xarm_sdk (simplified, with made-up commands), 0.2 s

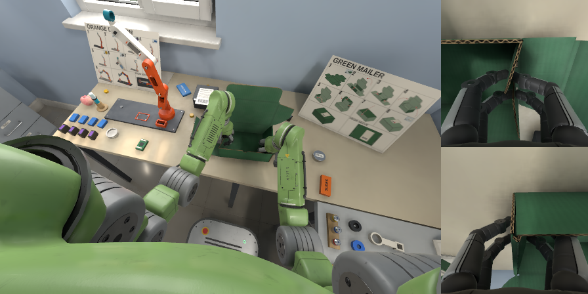R 521 -117 36, 35 4 -93, -13 99 -1, 29, tips 18 -9 147, 18 36 147, -18 30 147, -18 -10 147. L 515 109 35, 3 -1 -100, -7 100 -1, 0, tips 18 -2 137, 18 -16 143, -18 -7 139, -18 7 138. Base. Camera 96 15 726, 48 12 -87, 24 -97 0
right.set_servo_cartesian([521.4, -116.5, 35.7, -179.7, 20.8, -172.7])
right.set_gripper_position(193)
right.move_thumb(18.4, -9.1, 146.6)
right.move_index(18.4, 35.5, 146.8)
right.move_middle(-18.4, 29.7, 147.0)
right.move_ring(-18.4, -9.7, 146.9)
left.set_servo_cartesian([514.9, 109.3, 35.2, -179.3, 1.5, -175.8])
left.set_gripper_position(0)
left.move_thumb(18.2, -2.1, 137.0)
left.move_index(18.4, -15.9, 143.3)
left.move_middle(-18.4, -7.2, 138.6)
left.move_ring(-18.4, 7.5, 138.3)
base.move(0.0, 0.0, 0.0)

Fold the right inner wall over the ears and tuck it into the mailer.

right.set_servo_cartesian([521.9, -115.3, 30.2, -179.7, 20.7, -172.7])
right.set_gripper_position(0)
right.move_thumb(18.4, 3.5, 140.1)
right.move_index(18.4, 15.5, 142.2)
right.move_middle(-18.4, 9.2, 140.5)
right.move_ring(-18.4, 8.1, 137.3)
left.set_servo_cartesian([515.1, 109.5, 30.7, -179.6, 1.3, -175.7])
left.move_thumb(18.4, -12.6, 129.4)
left.move_index(18.4, -3.9, 140.0)
left.move_middle(-18.4, -0.9, 135.7)
left.move_ring(-18.4, 1.2, 135.6)
